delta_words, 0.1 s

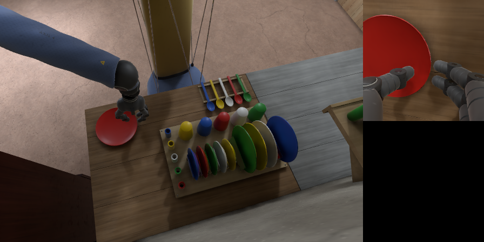R -218 864 387, -14 99 -4, 95 15 26, 33, tips 0 -28 176, 15 27 178, -15 27 178. Base. Camera 927, 1 92 39, 100 -1 0

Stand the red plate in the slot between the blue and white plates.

R right 8 down 29 away 2 tipaway 0 close 7t500504500i500495500m500495500 B500500500
